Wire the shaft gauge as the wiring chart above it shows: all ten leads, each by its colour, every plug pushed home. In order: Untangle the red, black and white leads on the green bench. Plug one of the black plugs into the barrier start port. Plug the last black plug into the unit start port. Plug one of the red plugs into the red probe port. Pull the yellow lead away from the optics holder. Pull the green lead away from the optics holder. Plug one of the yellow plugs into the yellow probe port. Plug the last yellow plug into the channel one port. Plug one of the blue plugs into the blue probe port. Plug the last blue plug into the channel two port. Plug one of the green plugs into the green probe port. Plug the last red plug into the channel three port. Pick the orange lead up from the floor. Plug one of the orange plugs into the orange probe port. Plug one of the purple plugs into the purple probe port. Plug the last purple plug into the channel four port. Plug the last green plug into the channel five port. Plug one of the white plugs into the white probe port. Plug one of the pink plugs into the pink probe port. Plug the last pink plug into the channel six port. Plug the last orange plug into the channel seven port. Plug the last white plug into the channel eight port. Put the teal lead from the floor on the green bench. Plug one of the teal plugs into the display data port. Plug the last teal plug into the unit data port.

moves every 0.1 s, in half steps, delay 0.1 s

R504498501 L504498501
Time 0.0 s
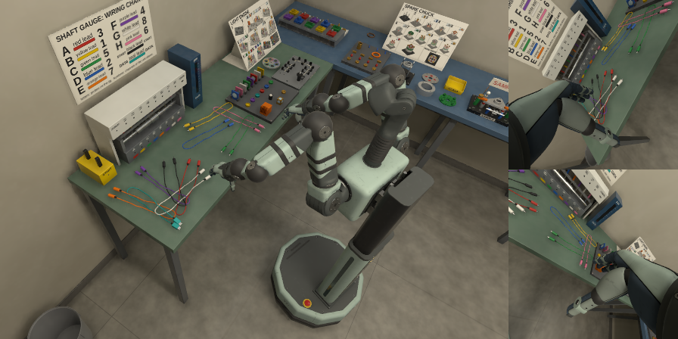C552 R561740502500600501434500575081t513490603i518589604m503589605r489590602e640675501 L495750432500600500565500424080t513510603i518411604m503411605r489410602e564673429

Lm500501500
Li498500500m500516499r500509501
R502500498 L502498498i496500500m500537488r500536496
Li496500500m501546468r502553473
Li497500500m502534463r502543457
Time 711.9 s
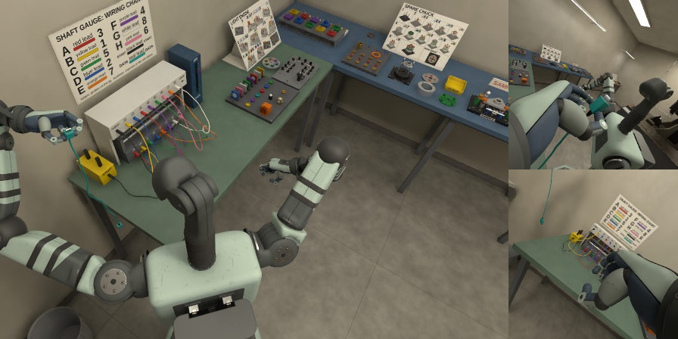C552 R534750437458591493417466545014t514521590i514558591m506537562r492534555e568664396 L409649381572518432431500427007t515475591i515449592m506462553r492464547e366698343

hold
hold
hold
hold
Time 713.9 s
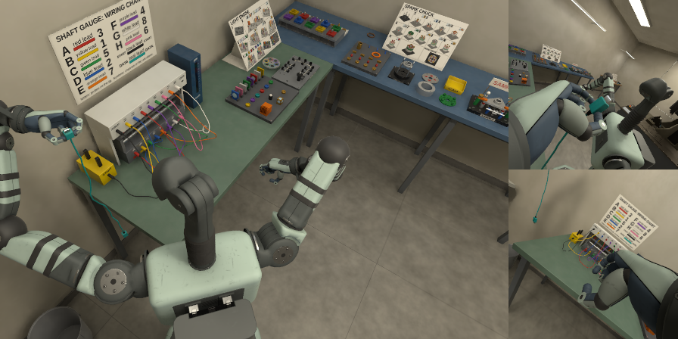C552 R534750437458591493417466545014t514521590i514558591m506537562r492534555e568664396 L409649381572518432431500427007t514475590i516449592m506462553r492464547e366698343

hold
hold
hold
hold
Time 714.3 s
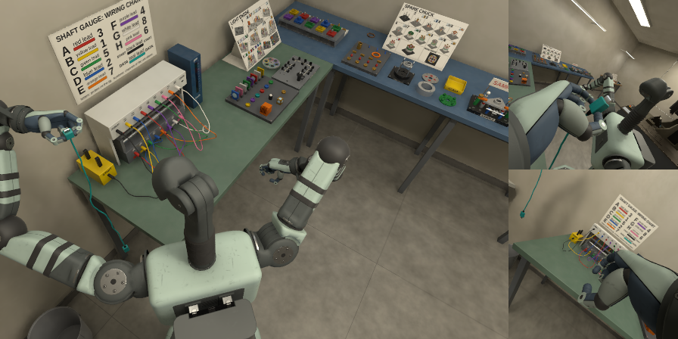C552 R534750437458591493417466545014t514521590i514558591m506537562r492534555e568664396 L409649381572518432431500427007t514475590i516449592m506462553r492464547e366698343

hold
hold
hold
hold
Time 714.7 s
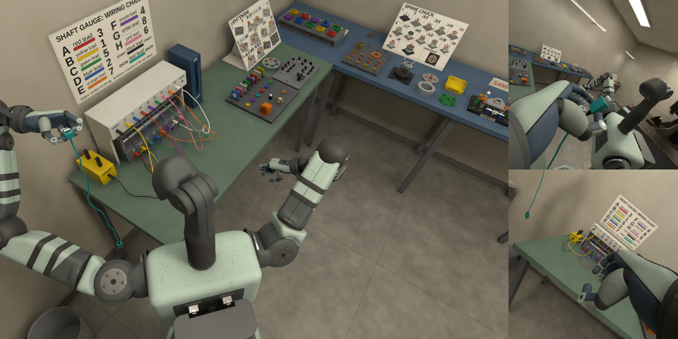C552 R534750437458591493417466545014t514521590i514558591m506537562r492534555e568664396 L409649381572518432431500427007t514475590i516449592m506462553r492464547e366698343

hold
hold
B501499500
B504495500
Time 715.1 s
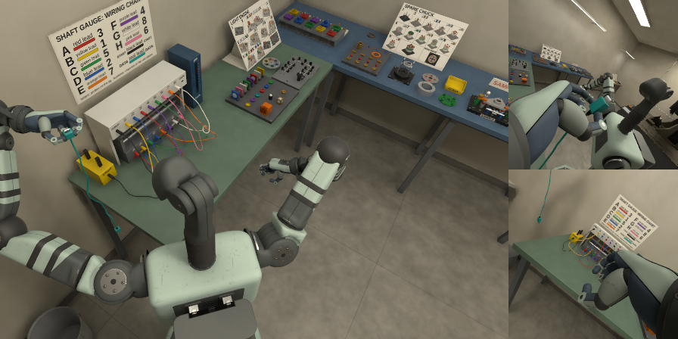C552 R534750437458591493417466545014t514521590i514558591m506537562r492534555e569664396 L409649381572518432431500427007t514475590i516449592m506462553r492464547e366698343

Lt501494498 B508490500
B512484500
B515480500
B518475501
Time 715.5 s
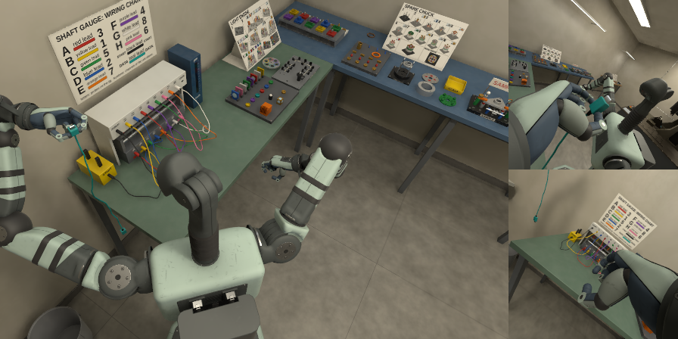C552 R538750443459591493417466545014t514521590i514558591m506537562r492534555e573665402 L413649387572518433431500427007t514475591i516449592m506462553r492464547e370698349

B522471501
B525466501
B528462501
B530458501
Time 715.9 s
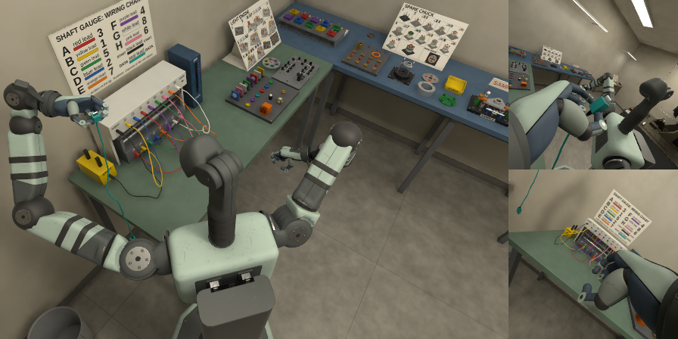C552 R547750456459591493417466545014t514521590i514558591m506537562r492534555e583665416 L423649400572518433432500427007t514475591i516449592m506462553r492464547e380698362

B533455501
B536451501
B539448501
B540446502
